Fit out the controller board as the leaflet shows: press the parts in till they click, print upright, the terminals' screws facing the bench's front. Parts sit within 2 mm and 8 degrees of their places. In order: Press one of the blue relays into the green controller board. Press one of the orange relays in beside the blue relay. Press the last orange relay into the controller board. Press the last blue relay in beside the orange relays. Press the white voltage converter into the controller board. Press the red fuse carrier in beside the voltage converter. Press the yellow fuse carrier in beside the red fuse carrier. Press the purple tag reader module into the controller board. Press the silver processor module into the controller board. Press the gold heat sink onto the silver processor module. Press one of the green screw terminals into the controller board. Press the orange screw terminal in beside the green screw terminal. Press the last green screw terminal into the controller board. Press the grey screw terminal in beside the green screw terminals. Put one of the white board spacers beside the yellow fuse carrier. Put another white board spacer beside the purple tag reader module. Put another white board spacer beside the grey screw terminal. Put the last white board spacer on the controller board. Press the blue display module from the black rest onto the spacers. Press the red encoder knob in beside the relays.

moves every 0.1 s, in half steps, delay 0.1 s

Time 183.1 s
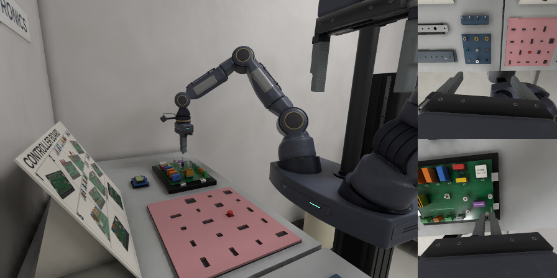C512 R469570499500600500456500590011e535469505 L546501330500600500465500594110e621453352

R502512499
hold
hold
hold
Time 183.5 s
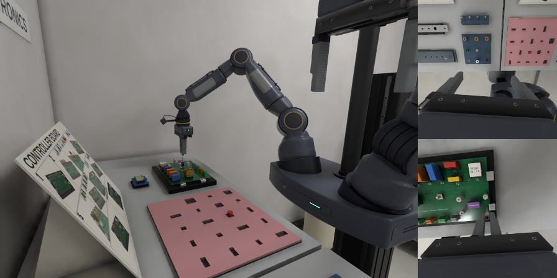C512 R468573501500600500456500590011e533470505 L546501330500600500465500594110e621453352

hold
hold
R501498497
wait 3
R502500499
R502506499
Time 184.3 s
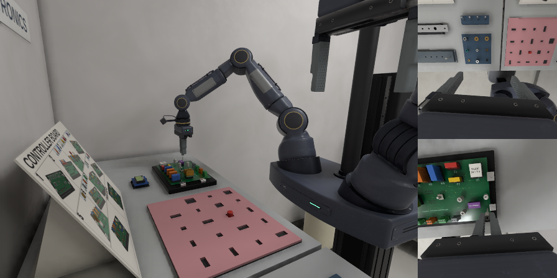C512 R468573500500600500456500590011e533470505 L546501330500600500465500594110e621453352

R502510499
R503510501
R503508501
R502508499
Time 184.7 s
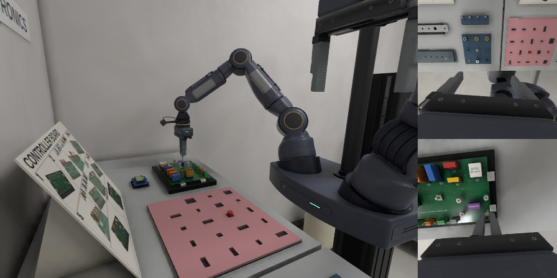C512 R468574500500600500456500590011e532471505 L546501330500600500465500594110e621453352

R502508499
R502508499
R502510499
R502510499
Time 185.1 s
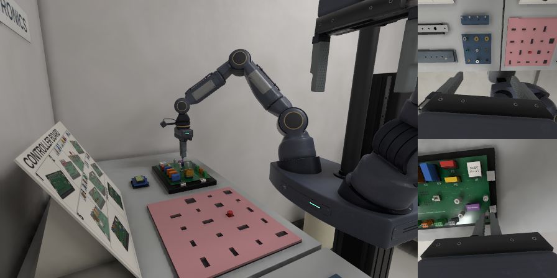C512 R468576500500600500456500590011e532471505 L546501330500600500465500594110e621453352

R502508499
R502508499
R502508499
R502510499
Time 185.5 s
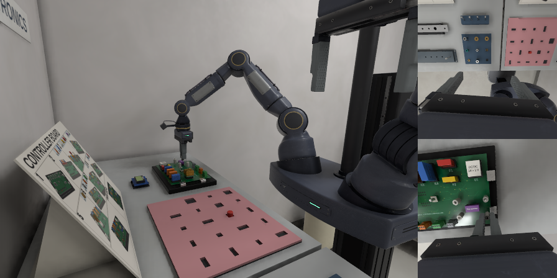C512 R468578500500600500456500590011e531472505 L546501330500600500465500594110e621453352

R502508499
R502508499
R502506499
hold
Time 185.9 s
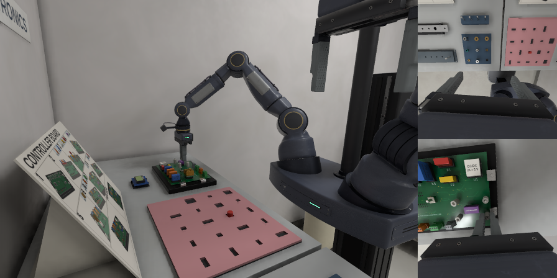C512 R468581500500600500456500590011e530473506 L546501330500600500465500594110e621453352

hold
hold
R502500499500500500514
R502500499500500500507
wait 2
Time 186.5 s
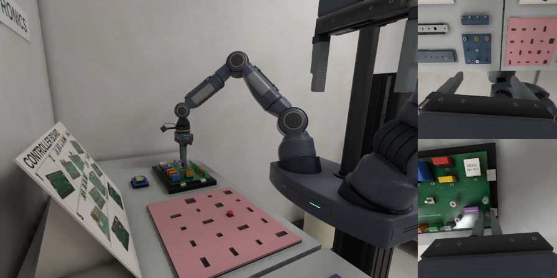C512 R468581500500600500456500590013e529473506 L546501330500600500465500594110e621453352

hold
hold
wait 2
R503478501
R499458498500500500540
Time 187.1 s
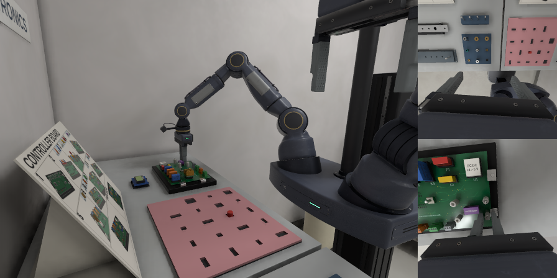C512 R468581500500600500456500590018e529473505 L546501330500600500465500594110e621453352

R491448484500500500540
R479452467500500500540
R461466446500500500540
R449482428500500500540
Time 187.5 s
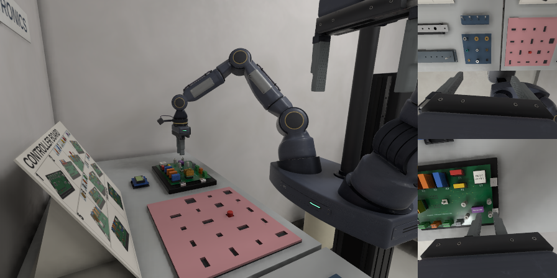C512 R465571496500600500456500590034e531471504 L547501330500600500465500594110e621453352

R441494418500500500528
R440498419
R440498419
R439498417
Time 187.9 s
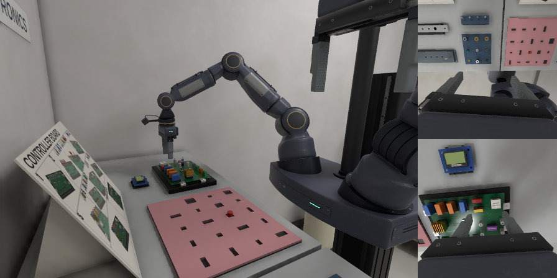C512 R452570480500600500456500590069e522476496 L546501330500600500465500594110e621453352

R440500414
R441504418
R443512422
R447522429
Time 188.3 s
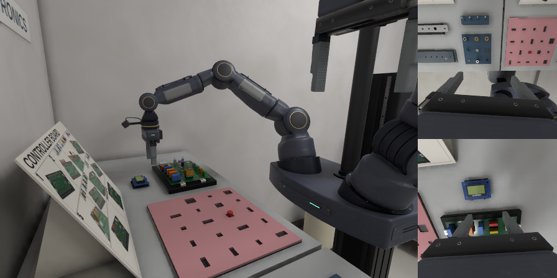C512 R439571462500600500456500590069e512486485 L546501330500600500465500594110e621453352

R460534444
R476538466
R489530487
R499520496
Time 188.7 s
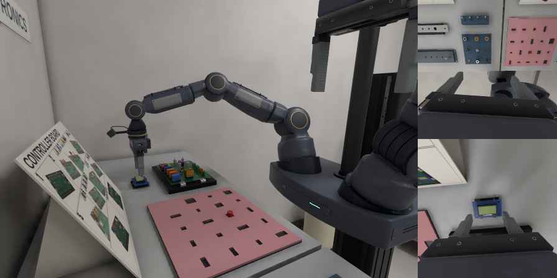C512 R432577453500600500456500590069e504498475 L546501330500600500465500594110e621453352

R502510499
hold
hold
hold
R501510504
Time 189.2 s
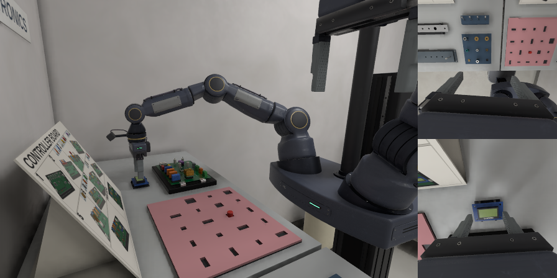C512 R431580452500600500456500590069e504499475 L547501330500600500465500594110e622453352

R501520504
R501526504
R503522501
R503516501
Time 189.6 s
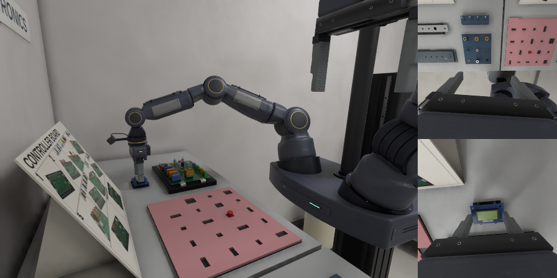C512 R431584452500600500456500590069e503501475 L546501330500600500465500594110e621453352

R503508501
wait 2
R502498499500500500460
R502498499500500500460
R502498499500500500460
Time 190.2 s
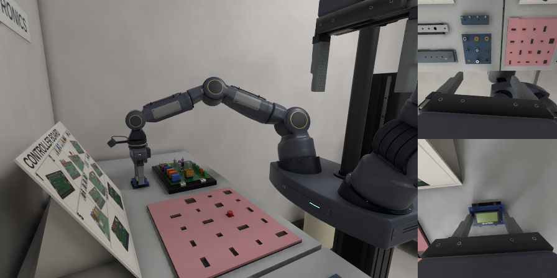C512 R431586452500600500456500590069e502502475 L546501330500600500465500594110e621453352

hold
R503498501500500500460
R503498501500500500490
R503498501500500500490
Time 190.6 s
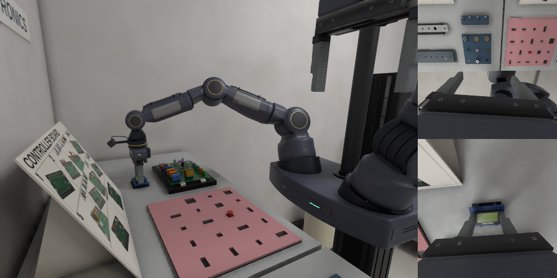C512 R431586452500600500456500590053e502502475 L546501330500600500465500594110e621453352

R503498501500500500490
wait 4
R502482499
R503466501
R509448510
R522444522
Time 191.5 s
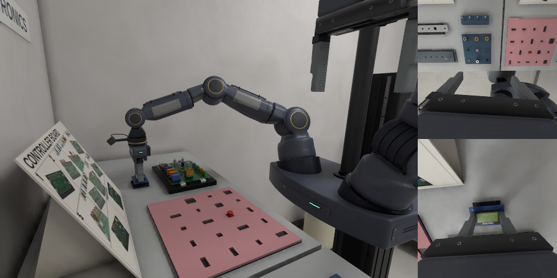C512 R431583452500600500456500590053e503500475 L546501330500600500465500594110e621453352

R541444541e532440544
R555452560
R566464571
R574476577
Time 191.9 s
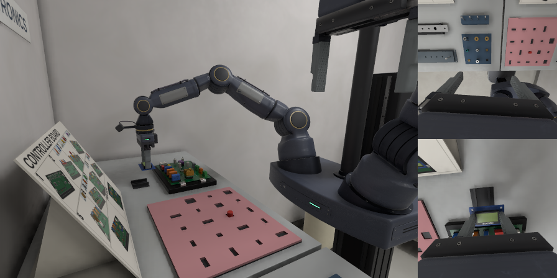C512 R439572460500600500456500590053e510488483 L547501330500600500465500594110e621453352

R578486582
R578494582
R578498582
R574500579
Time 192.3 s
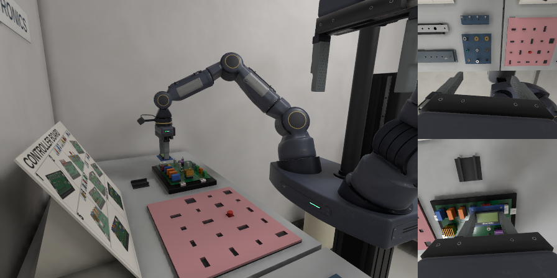C512 R454569476500600500456500590053e522476495 L547501330500600500465500594110e621453352

R561508564
R544516544
R523522524
R509520510
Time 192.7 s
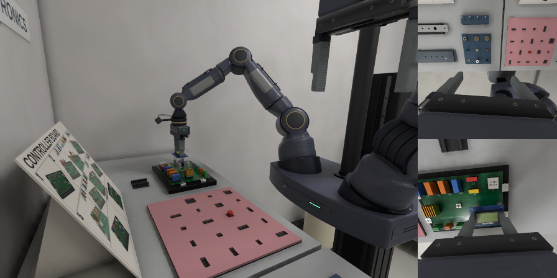C512 R466571489500600500456500590053e531470501 L547501330500600500465500594110e621453352

R502512499
hold
hold
hold
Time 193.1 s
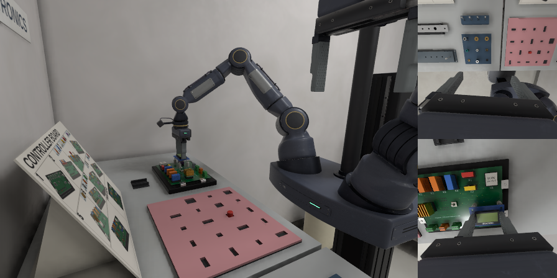C512 R467574491500600500456500590053e531470502 L546501330500600500465500594110e621453352

R500502500
R500508500
R500510500
R502508499
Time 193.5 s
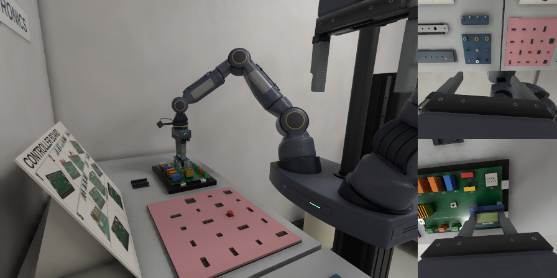C512 R467575490500600500456500590053e530471502 L546501330500600500465500594110e621453352

R502506499
R502506499
R502506499
R502506499
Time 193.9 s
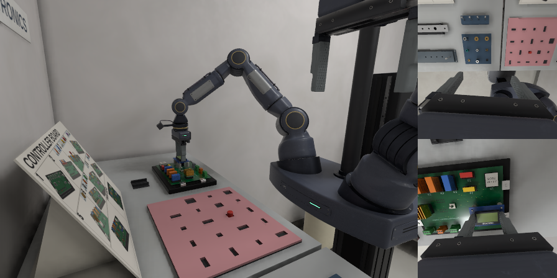C512 R467577490500600500456500590053e529472502 L546501330500600500465500594110e621453352

R502506499
R502508499
R502508499
hold
hold
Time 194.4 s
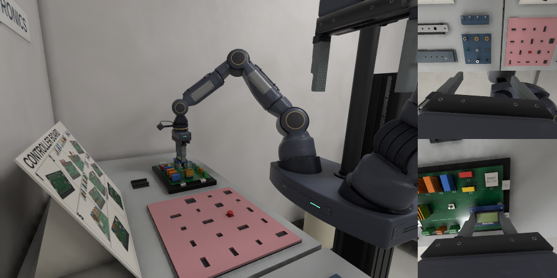C512 R467577491500600500456500590053e529472502 L547501330500600500465500594110e621453352

R502504499
R502500499500500500515
R502498499500500500506
hold
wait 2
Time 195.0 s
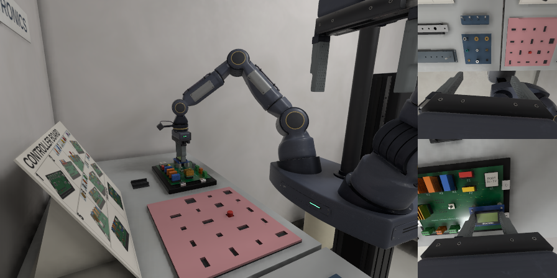C512 R467577491500600500456500590053e529472502 L546501330500600500465500594110e621453352

hold
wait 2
R503484501
R503466497500500500474
R512452479
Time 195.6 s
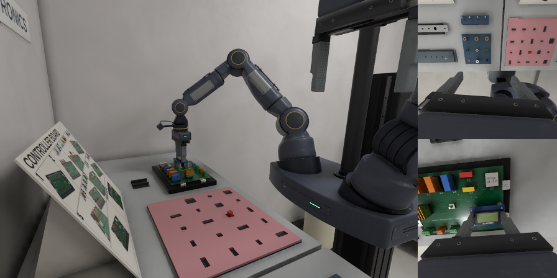C512 R467577490500600500456500590059e529471502 L546501330500600500465500594110e621453352

R524450456
R538466429
R547484407
R552496396
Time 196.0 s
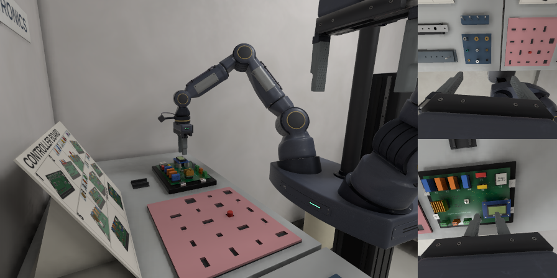C512 R471567482500600500456500590033e535466499 L547501330500600500465500594110e621453352

R554498396
R555498393
R553498394
R550500397e494496470
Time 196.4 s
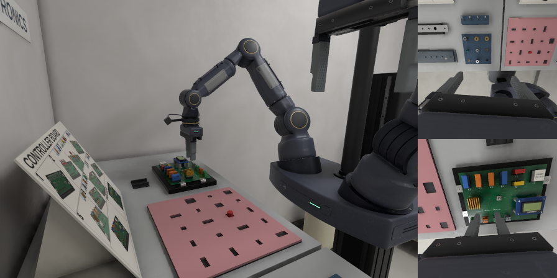C512 R481567460500600500456500590033e537463492 L546501330500600500465500594110e621453352

R552500396
R554500396
R553500398
R554504396
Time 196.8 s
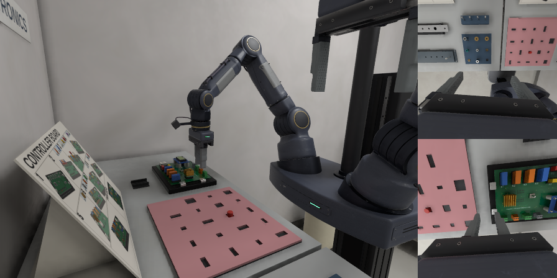C512 R492567439500600501456500590033e535462485 L546501330500600500465500594110e621453352

R552508396498500501500
R552512396
R553516398
R551522401
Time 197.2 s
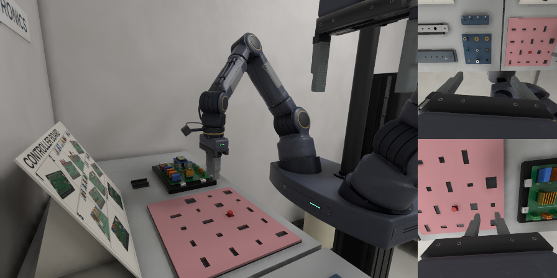C512 R502569417500600500456500590033e533463472 L547501330500600500465500594110e621453352

R546526409
R538534429
R526538451
R514532479
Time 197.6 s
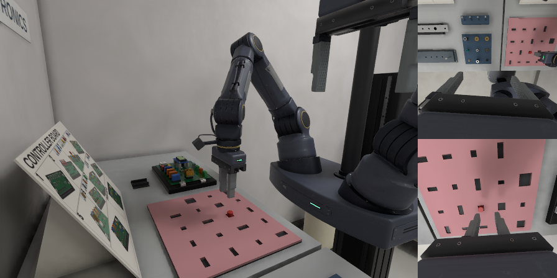C512 R511575398500600500456500590033e530467456 L547501330500600500465500594110e621453352

R504522494
hold
R501502502
hold
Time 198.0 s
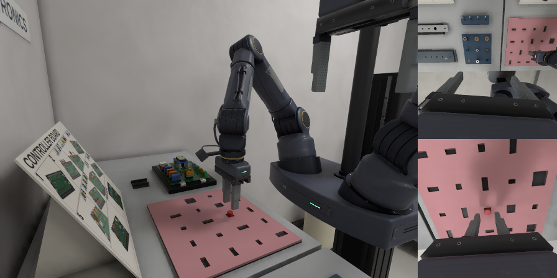C512 R513580395500600500456500590033e529470452 L547501330500600500465500594110e621453352

hold
hold
hold
R499500504
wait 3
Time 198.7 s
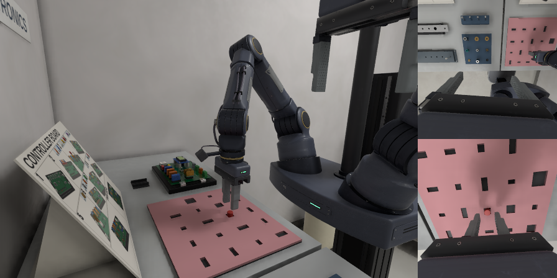C512 R513580395500600500456500590033e529470452 L547501330500600500465500594110e621453352

R501512504e489510499
R501524504
R501532504
R503528501
R501518502
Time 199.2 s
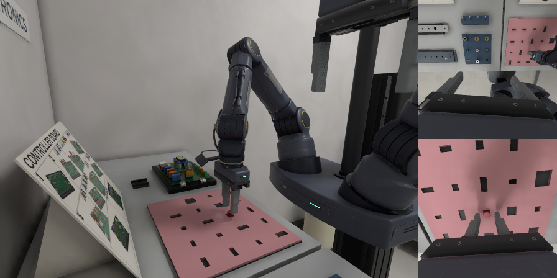C512 R513584395500600500456500590033e527472451 L547501330500600500465500594110e621453352

R501510502
hold
hold
hold
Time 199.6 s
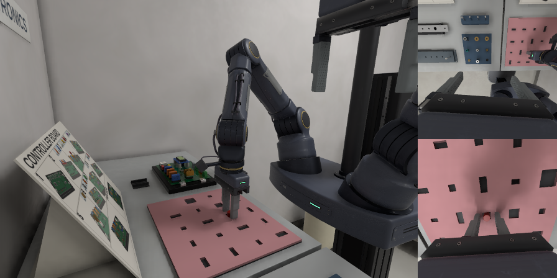C512 R513587395500600500456500590033e526473450 L547501330500600500465500594110e621453352

R501498502500500500467
hold
hold
R503500501
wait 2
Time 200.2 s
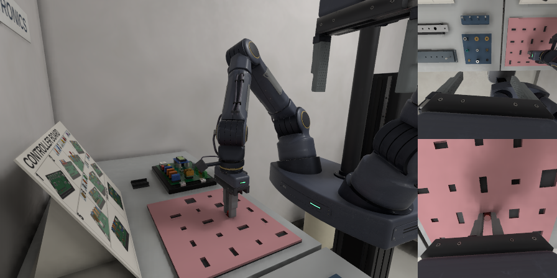C512 R513587395500600500456500590016e526473450 L547501330500600500465500594110e621453352

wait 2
R501484502
R499468504
R494454513
R488452527
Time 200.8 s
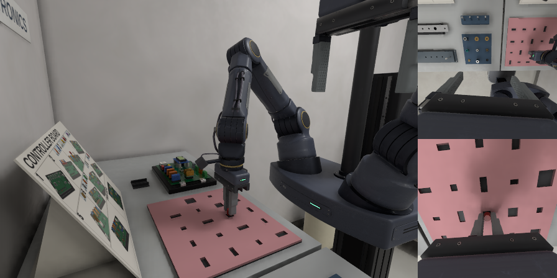C512 R513584395500600500456500590016e527472451 L547501330500600500465500594110e621453352

R474454549
R460456570
R450462586
R448472591
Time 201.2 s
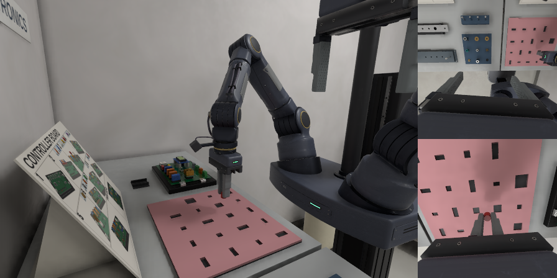C512 R507575405500600500456500590016e529467462 L547501330500600500465500594110e621453352

R447482593
R447486595
R447492593
R445494596
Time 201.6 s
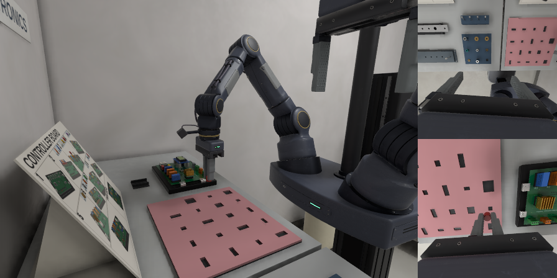C512 R496570423500600500456500590016e531464475 L547501330500600500465500594110e621453352

R445498594
R445498596
R447500593
R447498595
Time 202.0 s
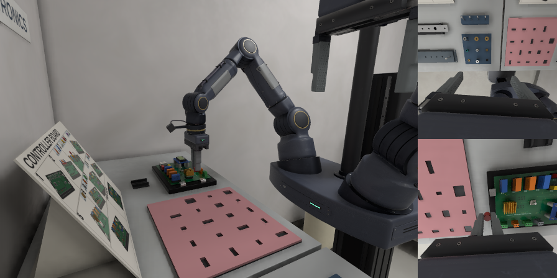C512 R485570443500600500456500590016e532465485 L547501330500600500465500594110e621453352

R449498593e492514539
R449500588
R458510571
R471518552
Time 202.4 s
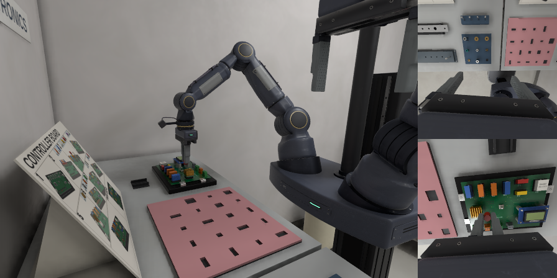C512 R474570462500600500456500590016e531467493 L546501330500600500465500594110e621452352

R485522526
R497518509
R503512501
hold
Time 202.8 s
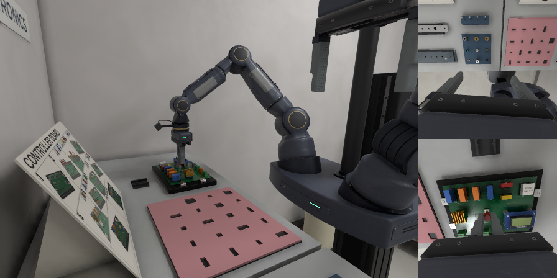C512 R470574469500600500456500590016e528470495 L546501330500600500465500594110e621453352

hold
R502498499
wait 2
R502498499
R503498497
hold
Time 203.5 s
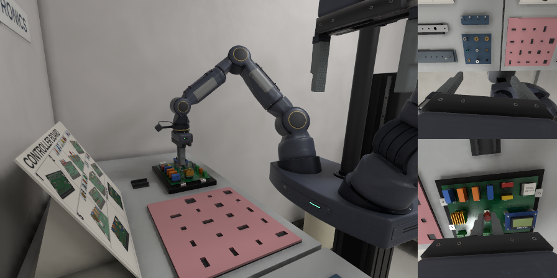C512 R470575469500600500456500590016e528470495 L546501330500600500465500594110e621453352

hold
hold
R501504502
R503508501
R503510501
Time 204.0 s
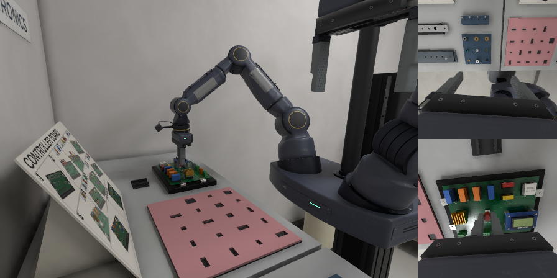C512 R470575468500600500456500590016e528470495 L547501330500600500465500594110e621453352

R503508501
R503508501
R502510499
R502512499
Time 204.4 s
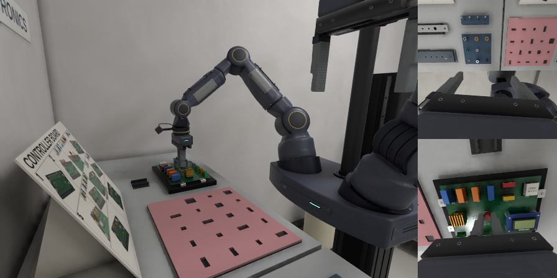C512 R470577468500600500456500590016e527471495 L546501330500600500465500594110e621453352

R502512499
R502510499
R502508499
R502508499
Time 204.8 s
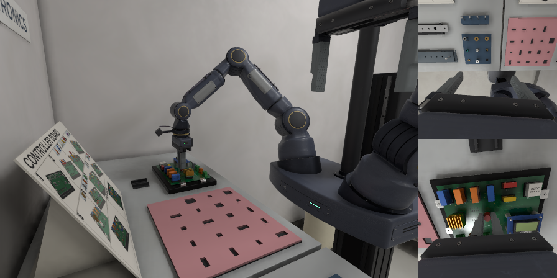C512 R470579468500600500456500590016e526472494 L546501330500600500465500594110e621452352

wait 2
R502504499
R502500499500498500515
R503500501500498500507
hold
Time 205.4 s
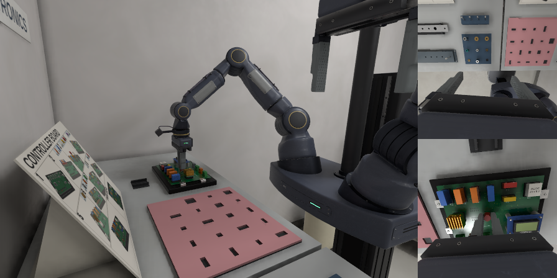C512 R470579468500600500456500590016e526472494 L546501330500600500465500594110e621453352

hold
hold
hold
R502496499
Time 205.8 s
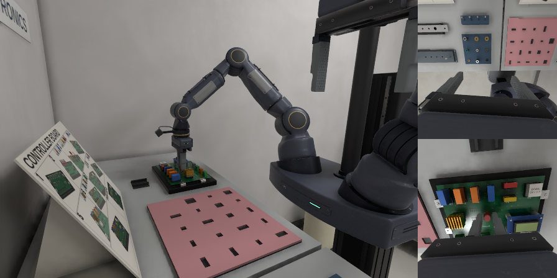C512 R470579469500600500455500589023e526472494 L546501330500600500465500594110e621453352

hold
hold
hold
R503482501
R503462501
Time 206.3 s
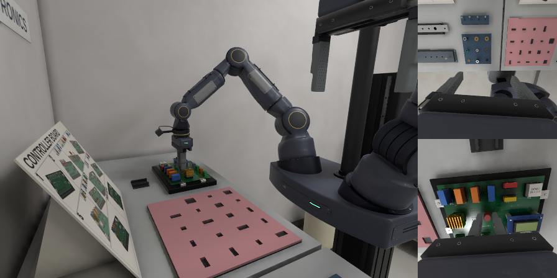C512 R470579468500600500455500589023e526472494 L546501330500600500465500594110e621453352

R502440499
R500428500500500500537
R500426500
R503432501
